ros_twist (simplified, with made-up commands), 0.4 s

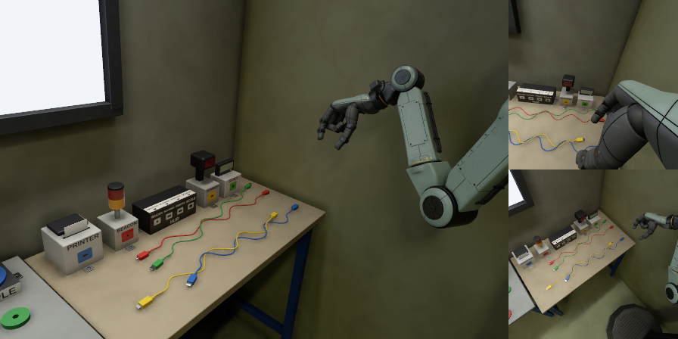R 556 -153 349, 18 35 -92, 93 -35 5, 36, tips 20 17 149, 20 91 150, 8 53 89, -13 48 80. Base. Camera 171 822 666, 50 -77 -40, -81 -58 10

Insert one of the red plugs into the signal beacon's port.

twist: {linear: {x: 0.123, y: 0.121, z: 0.065}, angular: {x: 0.38, y: -0.12, z: -0.32}}
gripper: {position: 0.016}
thumb: {thumb_x: 0.000, thumb_y: 0.031, thumb_z: 0.000}
index: {index_x: 0.000, index_y: -0.016, index_z: 0.000}
middle: {middle_x: 0.000, middle_y: 0.000, middle_z: 0.000}
ring: {ring_x: 0.000, ring_y: 0.000, ring_z: 0.000}
cmd_vel: {linear: {x: 0.000, y: 0.000}, angular: {z: 0.000}}
